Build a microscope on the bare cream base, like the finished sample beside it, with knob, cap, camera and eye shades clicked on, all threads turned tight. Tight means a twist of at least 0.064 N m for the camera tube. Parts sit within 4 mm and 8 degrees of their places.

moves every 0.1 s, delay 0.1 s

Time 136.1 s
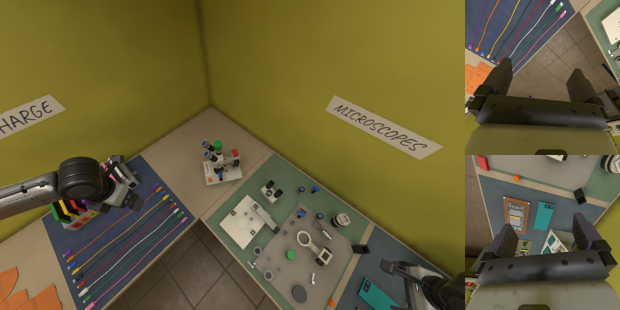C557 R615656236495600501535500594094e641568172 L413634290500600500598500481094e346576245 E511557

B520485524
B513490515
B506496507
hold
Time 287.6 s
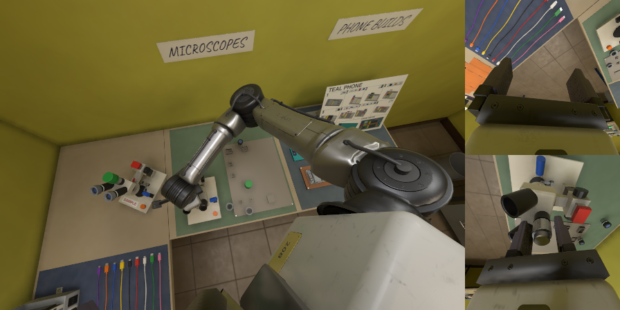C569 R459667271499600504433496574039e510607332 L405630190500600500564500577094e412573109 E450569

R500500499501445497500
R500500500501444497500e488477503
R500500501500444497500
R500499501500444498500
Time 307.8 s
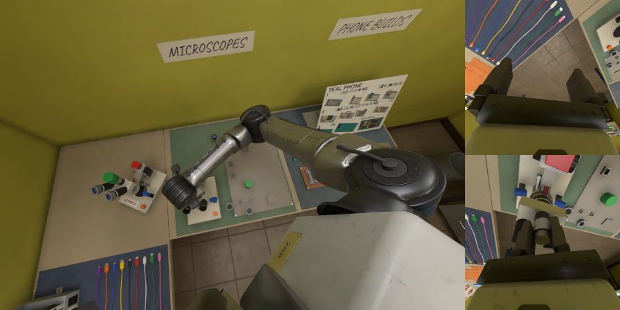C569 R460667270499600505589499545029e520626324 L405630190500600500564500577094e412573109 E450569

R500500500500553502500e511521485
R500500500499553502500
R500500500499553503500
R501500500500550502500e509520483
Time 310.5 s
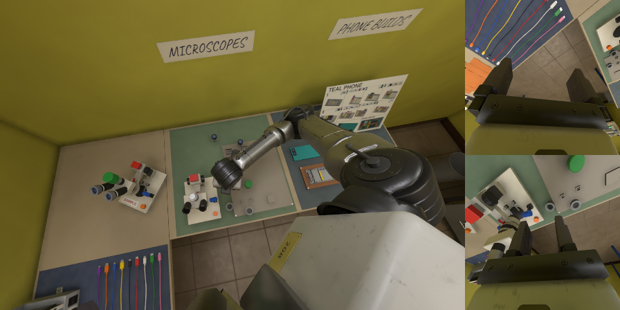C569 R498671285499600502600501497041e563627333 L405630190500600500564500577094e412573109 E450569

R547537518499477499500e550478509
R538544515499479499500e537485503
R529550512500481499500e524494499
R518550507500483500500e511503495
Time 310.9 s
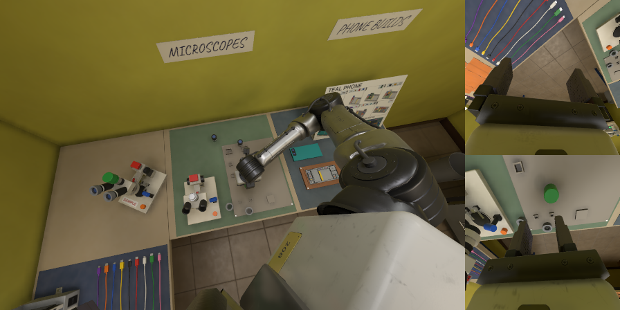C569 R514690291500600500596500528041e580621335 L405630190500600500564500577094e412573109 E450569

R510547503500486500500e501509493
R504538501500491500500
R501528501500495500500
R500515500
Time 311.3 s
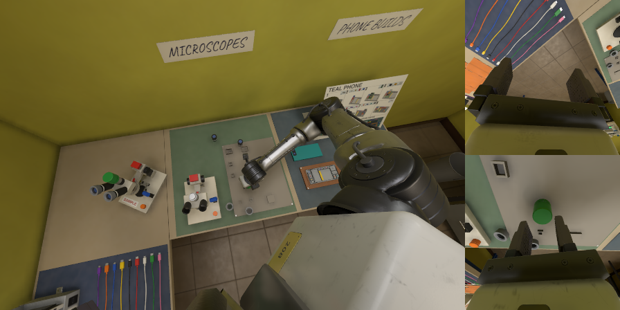C569 R517707292500600500591500542041e580625332 L405630190500600500564500577094e412573109 E450569

hold
R499500500500500500500
hold
R500500500500500500513
R500504500
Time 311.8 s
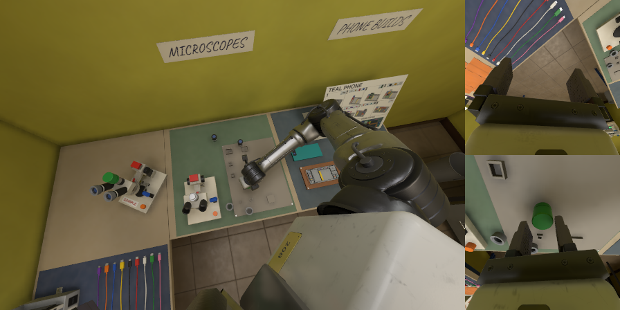C569 R517708292500600500590500543041e579626332 L405630190500600500564500577094e412573109 E450569

R500509500
R499516500
R500520500
R500518500
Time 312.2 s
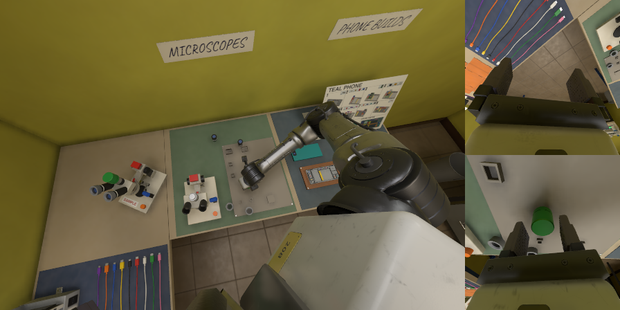C569 R517714292500600500590500543054e578628330 L405630190500600500564500577094e412573109 E450569

R500513500
R500507500
R500502500
hold
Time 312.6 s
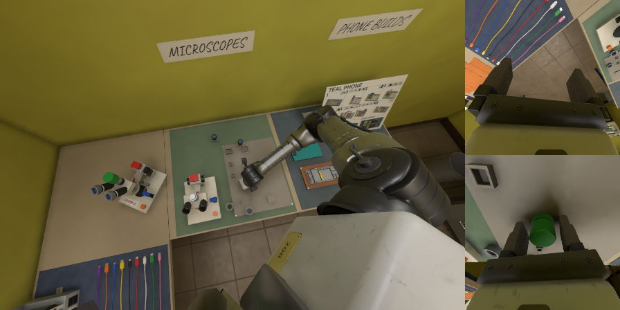C569 R517718292500600500590500543054e577630329 L405630190500600500564500577094e412573109 E450569

hold
R500500500499500499460
R500500500499500499460
R499500500500500500460
hold
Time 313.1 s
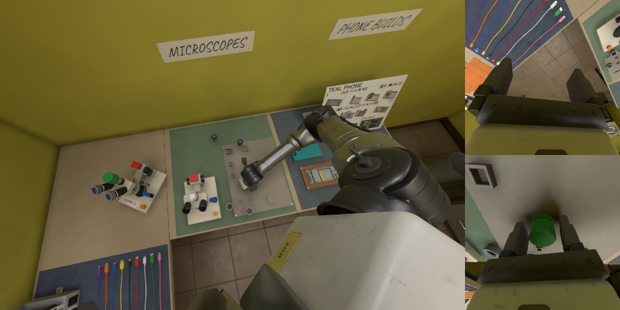C569 R517718292501600499590500543054e577630329 L405630190500600500564500577094e412573109 E450569

R500500500
R500500500500500500460
R500500500500500500462
hold
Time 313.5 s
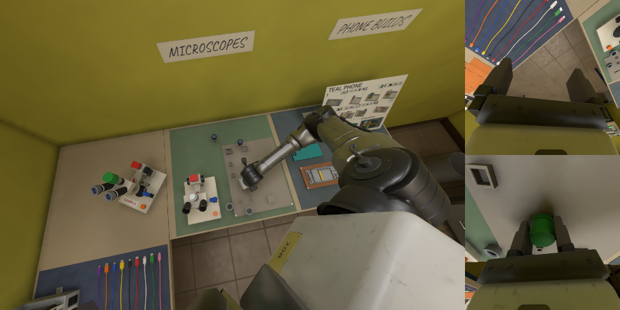C569 R517718292500600500590500543037e577630329 L405630190500600500564500577094e412573109 E450569

hold
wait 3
R500483500500499500500
R499466500e504485512
R490455498501498500500e497486513
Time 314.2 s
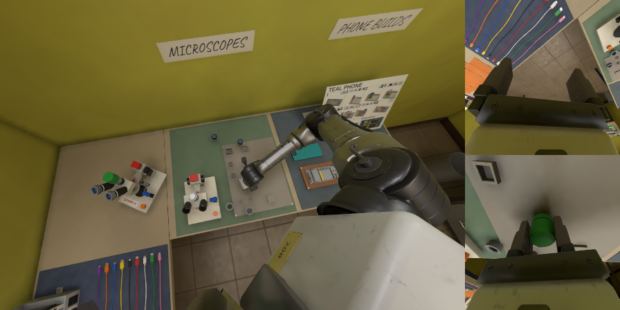C569 R517711292500600500590500544037e578627331 L405630190500600500564500577094e412573109 E450569

R480452493501497500500e488492510
R470453487500497500500e477498507
R464457485500496500500
R460460485501495500500
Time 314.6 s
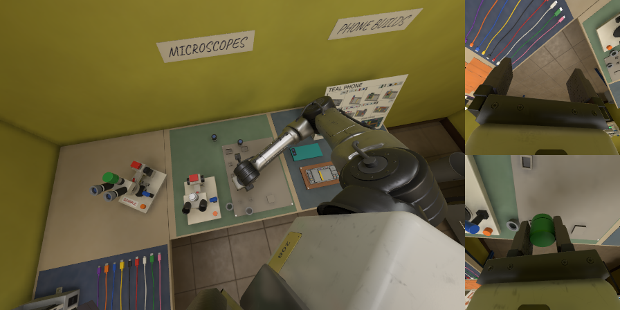C569 R506691288500600501588500548037e570625335 L405630190500600500564500577094e412573109 E450569

R459461484501495500500
R460461484501495500500
R460461484501496500500e450500498
R459461484501496500500
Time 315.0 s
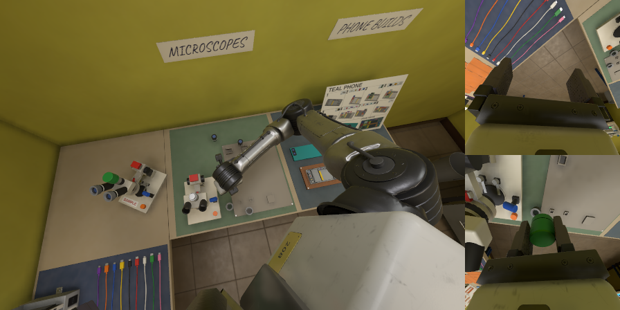C569 R489674281500600502584499554037e550627334 L405630190500600500564500577094e412573109 E450569

R459461484501495500500
R459461484501495500500e447491493
R460462484501496500500e443477498
R460467485500497500500e444465501
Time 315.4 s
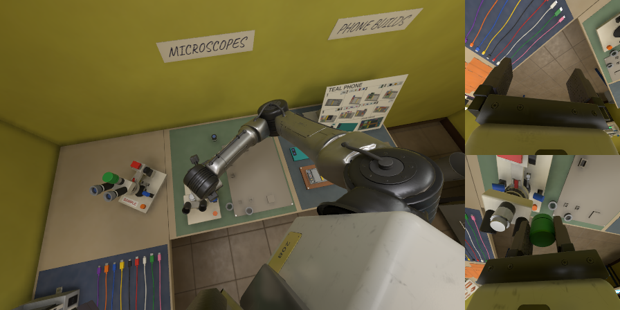C569 R471658274500600504580498559037e527622332 L405630190500600500564500577094e412573109 E450569

R463475487500497500500e453471496
R474493491500498500500e473489492
R486509494e489502492
R495513498
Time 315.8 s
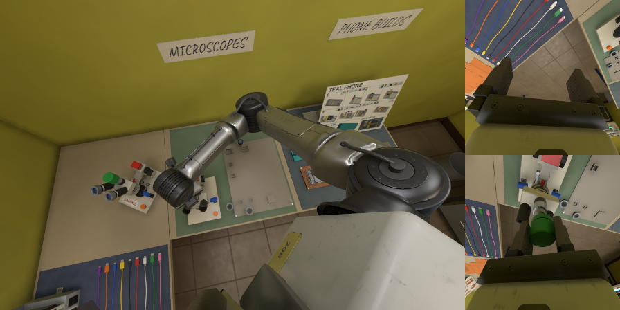C569 R460653270500600504579498562037e514615329 L405630190500600500564500577094e412573109 E450569

R499508500
hold
R500501500
hold
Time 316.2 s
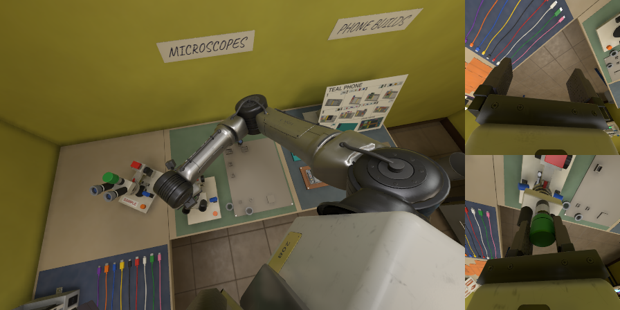C569 R459656270500600504579498562037e514616329 L405630190500600500564500577094e412573109 E450569

hold
R501502500
R501505499
R501505499
R500504500
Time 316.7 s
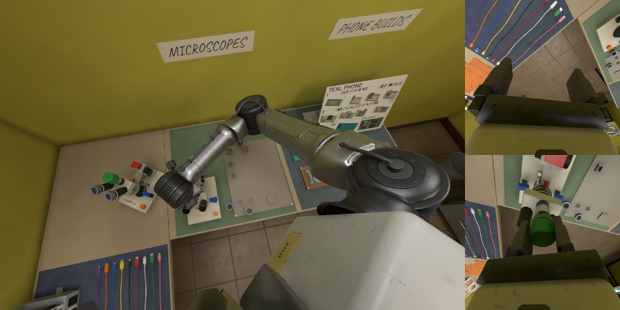C569 R460657270500600504579498562037e514617329 L405630190500600500564500577094e412573109 E450569

R500504501
R500504501
R500503500
hold
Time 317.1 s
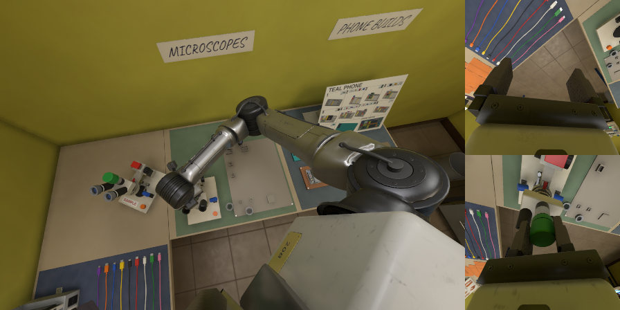C569 R460659270500600504579498562037e515617328 L405630190500600500564500577094e412573109 E450569

hold
hold
R500503500
R500506500
R500508500
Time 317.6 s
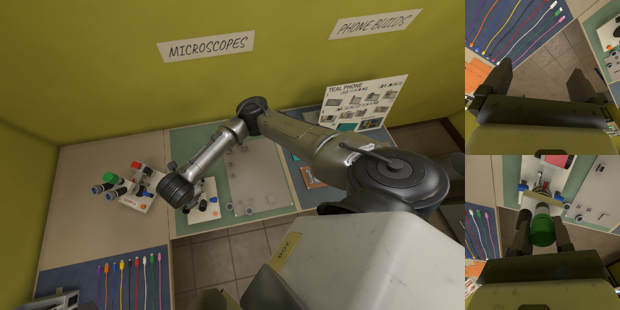C569 R460660270500600504579498562037e515618328 L405630190500600500564500577094e412573109 E450569

R500509501
R500512501
R500514501501500500500
hold
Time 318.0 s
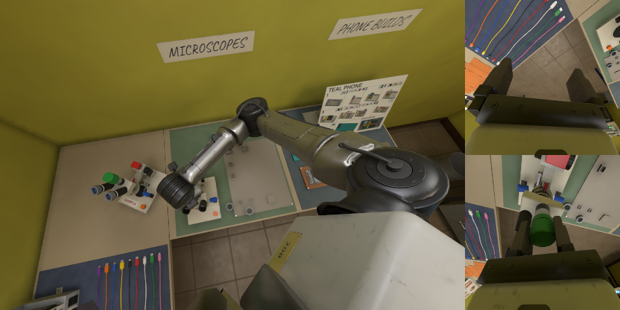C569 R459661270500600504579498562037e515618328 L405630190500600500564500577094e412573109 E450569

hold
R501514502500500501500
hold
hold
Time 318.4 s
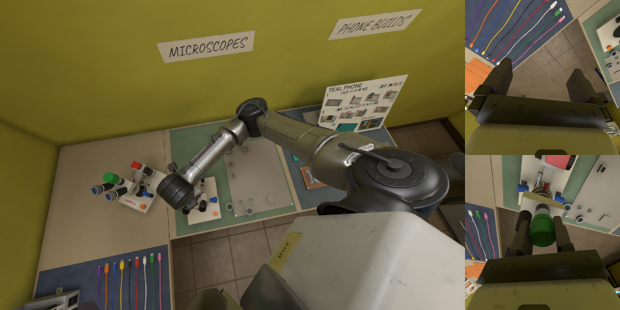C569 R459661270499600504578498562037e515618328 L405630190500600500564500577094e412573109 E450569

R501507501
R501501501
R501499501
R501498501
hold
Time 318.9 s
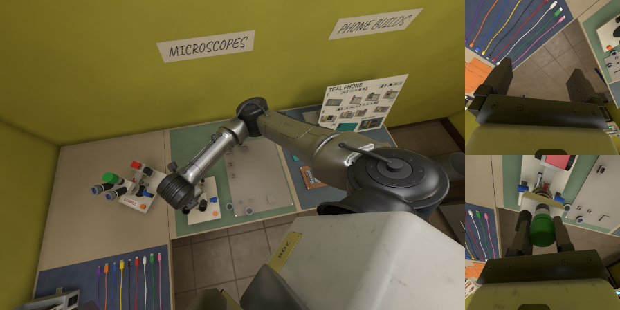C569 R459660270499600505578498562037e515618328 L405630190500600500564500577094e412573109 E450569

hold
R500499499500500500525
hold
hold
R500499500
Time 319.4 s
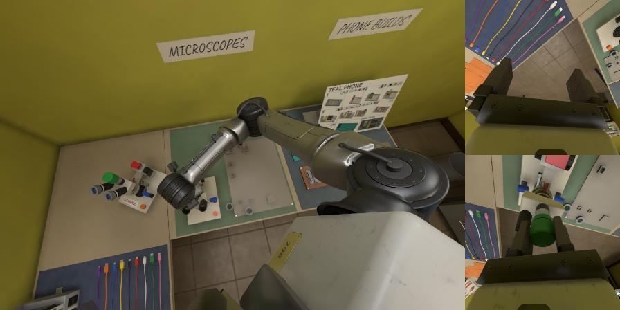C569 R460660270499600505578498562043e515618328 L405630190500600500564500577094e412573109 E450569

hold
hold
hold
hold
R500482499
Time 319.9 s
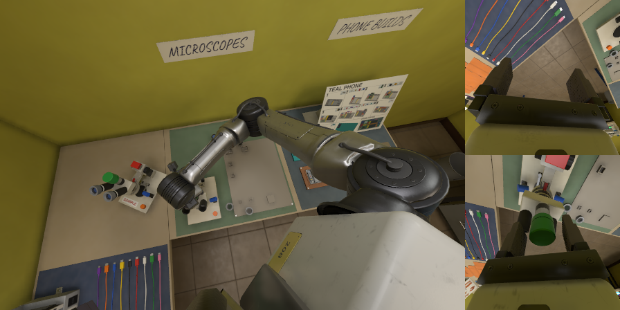C569 R460660270499600504578498562062e515618328 L405630190500600500564500577094e412573109 E450569

R503467498500498499500e490482507
R517469497501494500500e494473514
R535484495502490500500e506480516
R550506493501487499500e519498512
